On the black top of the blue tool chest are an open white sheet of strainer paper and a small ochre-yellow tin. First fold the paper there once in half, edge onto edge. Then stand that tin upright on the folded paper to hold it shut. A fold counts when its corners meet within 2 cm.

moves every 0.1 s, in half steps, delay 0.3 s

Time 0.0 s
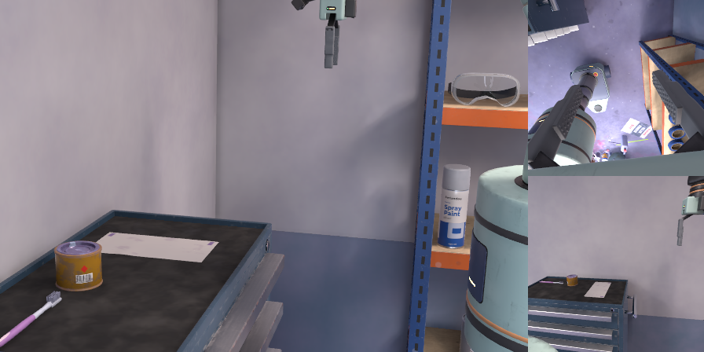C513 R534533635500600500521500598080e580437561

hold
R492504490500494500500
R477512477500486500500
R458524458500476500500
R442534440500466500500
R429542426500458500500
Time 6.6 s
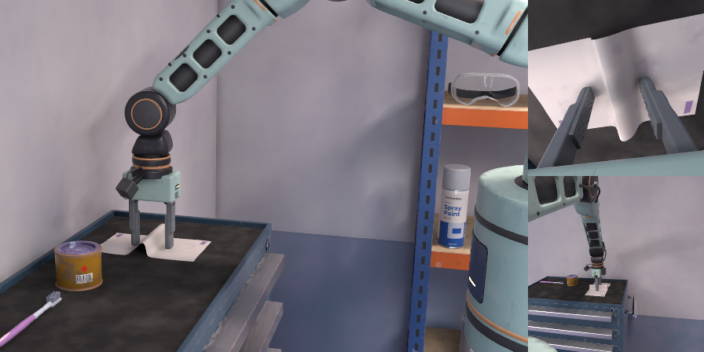C513 R454606551500600500402500521049e526486546

R502508501500500500496
hold
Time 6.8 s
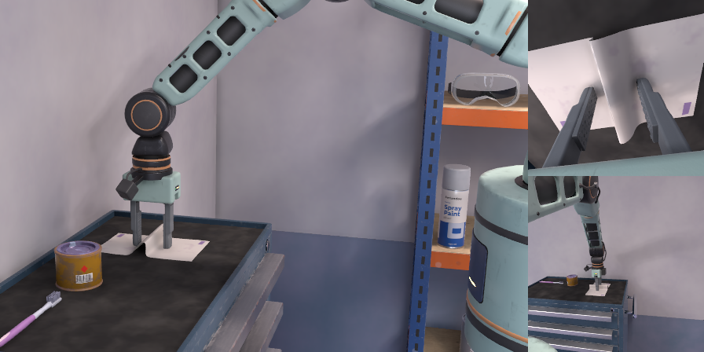C513 R453607551500600500402500521043e526486546

R502502501500500500495
R502498501
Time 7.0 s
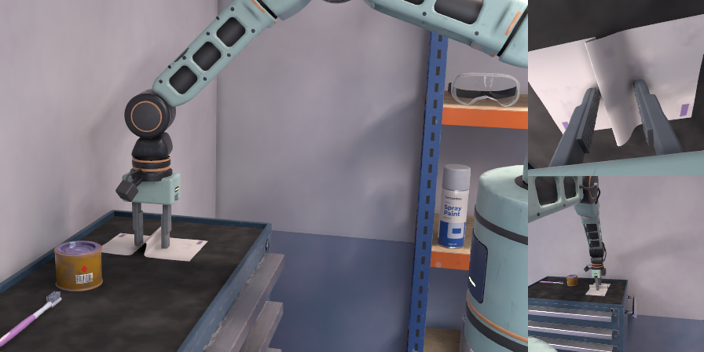C513 R453607551500600500402500521037e525486546

R500488500500500500494
R500480500
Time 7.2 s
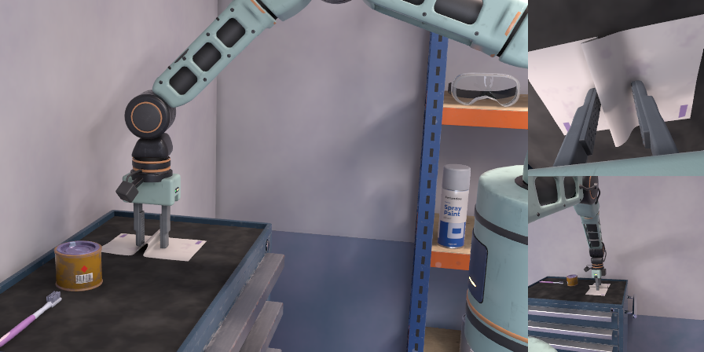C513 R453608551500600500402500521032e525486546

R500472500500500500493
R500468500
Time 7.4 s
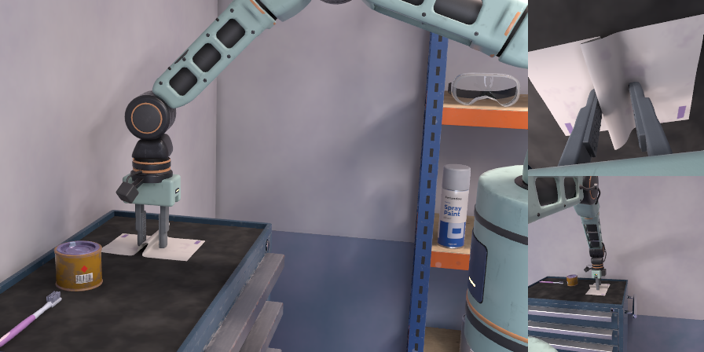C513 R454608551500600500402500521027e525486546

R500466500500500500494
R500464500
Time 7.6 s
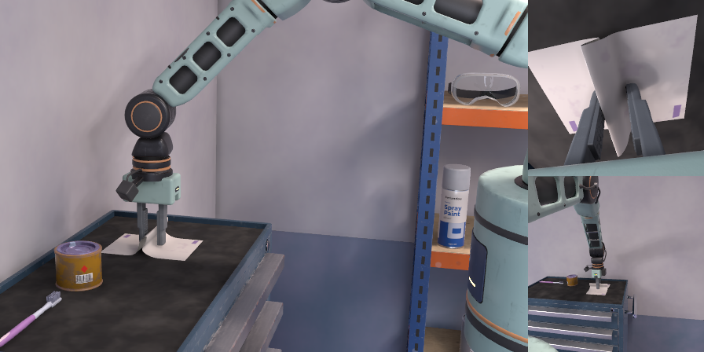C513 R454607551500600500402500521021e526486546

R500464500500500500495
R502462501
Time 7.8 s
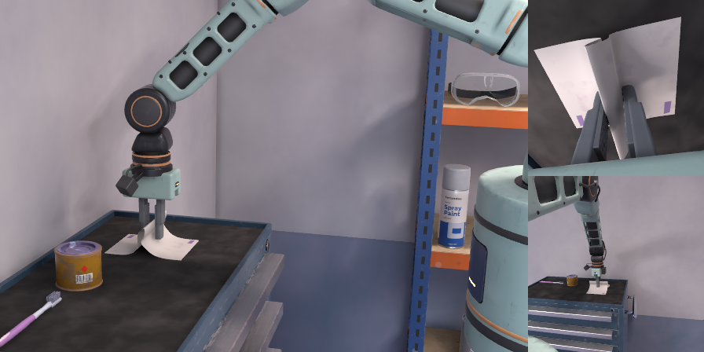C513 R454605551500600500402500521014e526484546

R503460499
R503462499
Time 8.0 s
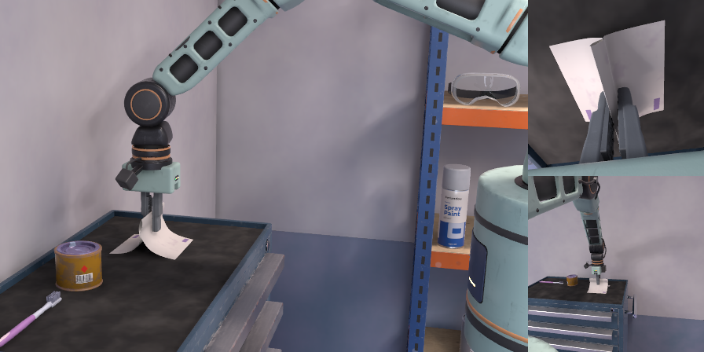C513 R453602551500600500402500521005e527483546

R501464498
R498468499
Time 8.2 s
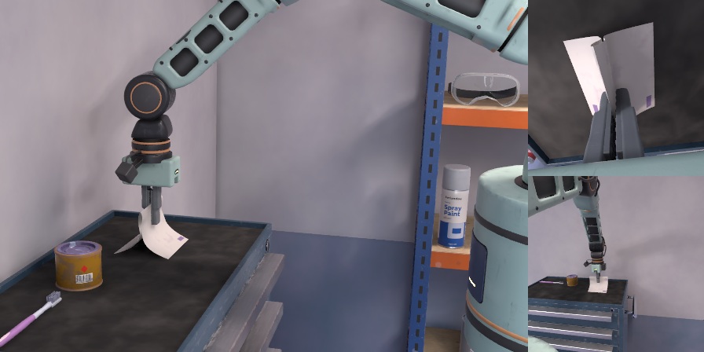C513 R453600551500600500402500521002e528481546

R500474500
R500484500
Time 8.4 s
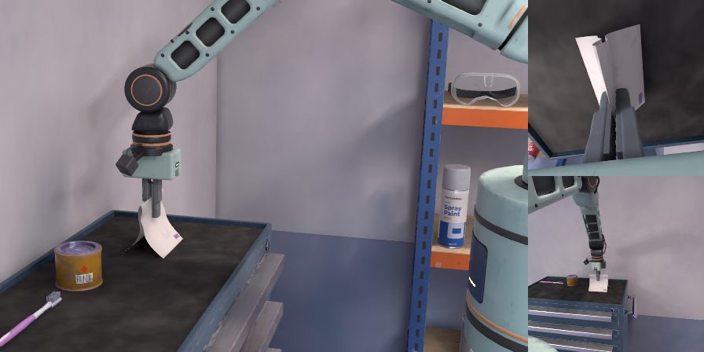C513 R454597551500600500402500521002e529479545

hold
hold
